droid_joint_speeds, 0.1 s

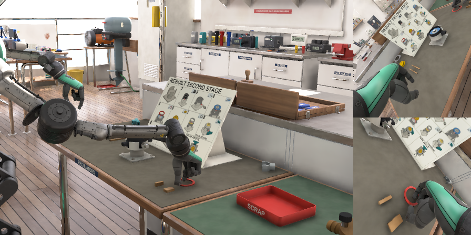R joints 55 28 -34 48 70 -60 -52, 647 -269 7, -2 -1 -100, 70 72 -2, 11, tips 17 28 107, 17 65 108, 6 44 74, -10 40 66, -21 39 60. L joints 115 107 -119 132 66 -47 17, 401 344 152, 1 1 -100, -97 26 0, 11, tips 15 -28 124, 15 -66 125, 7 -43 74, -10 -40 66, -21 -39 60. Torso joints 218. Base. Camera 154 -1544 545, 34 91 -23, 94 -34 1

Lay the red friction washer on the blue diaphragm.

[0.02, -0.06, 0.01, -0.15, 0.02, 0.05, -0.11, 0.89, 0.000, 0.000, 0.000, 0.000, 0.000, 0.000, 0.000, 0.000, 0.000, 0.000, 0.000, 0.000, 0.000, 0.000, 0.000, 0.00, 0.00, 0.00, 0.00, 0.00, 0.00, 0.00, 0.88, 0.000, 0.000, 0.000, 0.000, 0.000, 0.000, 0.000, 0.000, 0.000, 0.000, 0.000, 0.000, 0.000, 0.000, 0.000, 0.000, 0.000, 0.000, 0.00]
